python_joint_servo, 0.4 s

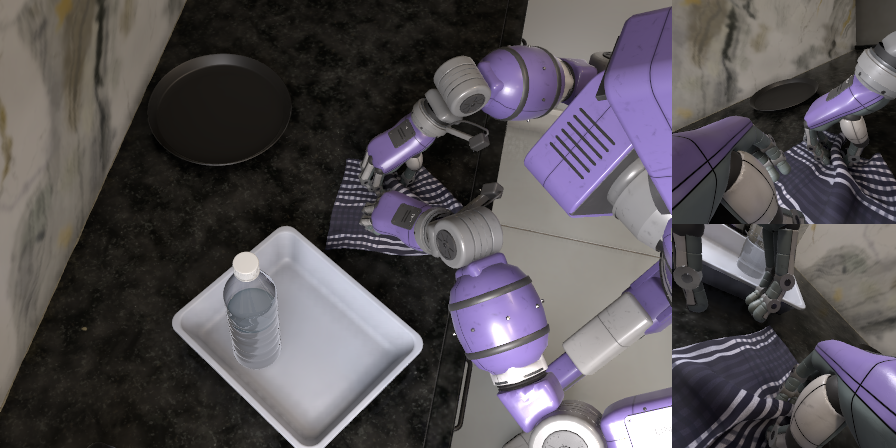R joints -22 27 64 141 62 -72 2, 250 -434 15, 2 0 -100, 98 -20 2, 20, tips 16 28 124, 21 61 125, 4 64 125, -12 59 122. L joints 88 -17 -74 95 44 -71 43, 298 -335 76, -24 -23 -94, -49 87 -9, 40, tips 15 -19 125, 21 -75 125, 4 -75 125, -13 -75 122. Torso joints 349. Camera 793 238 1259, -29 -45 -85, -85 52 2
right.servo_j([-0.375, 0.471, 1.109, 2.460, 1.076, -1.255, 0.040])
right.gripper.move(0.020)
right.move_thumb(0.016, 0.028, 0.124)
right.move_index(0.021, 0.061, 0.125)
right.move_middle(0.004, 0.064, 0.125)
right.move_ring(-0.012, 0.059, 0.122)
left.servo_j([1.532, -0.295, -1.288, 1.652, 0.759, -1.245, 0.748])
left.gripper.move(0.040)
left.move_thumb(0.015, -0.019, 0.125)
left.move_index(0.021, -0.075, 0.125)
left.move_middle(0.004, -0.075, 0.125)
left.move_ring(-0.013, -0.075, 0.122)
torso.move(0.349)

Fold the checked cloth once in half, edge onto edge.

right.servo_j([-0.389, 0.492, 1.159, 2.464, 1.138, -1.274, 0.021])
right.gripper.move(0.023)
right.move_thumb(0.016, 0.027, 0.124)
right.move_index(0.021, 0.065, 0.125)
right.move_middle(0.004, 0.066, 0.125)
right.move_ring(-0.013, 0.063, 0.122)
left.servo_j([1.532, -0.295, -1.288, 1.653, 0.759, -1.246, 0.749])
left.move_thumb(0.015, -0.019, 0.124)
left.move_index(0.020, -0.075, 0.125)
